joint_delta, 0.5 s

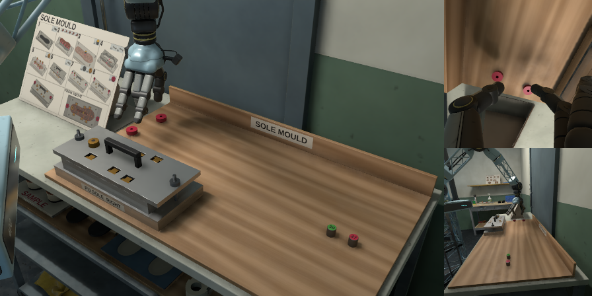R joints -28 50 33 97 -36 45 -150, 492 546 114, -1 -1 -100, -65 -76 2, 54, tips 0 -40 176, 30 121 160, 0 37 178, -30 120 161. Torso joints 599. Base. Camera 314 -640 729, 26 79 -55, 95 -32 0

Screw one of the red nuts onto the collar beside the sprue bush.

R487590518393450530346499t500500500i500504496m500499499r500505496 B500500500
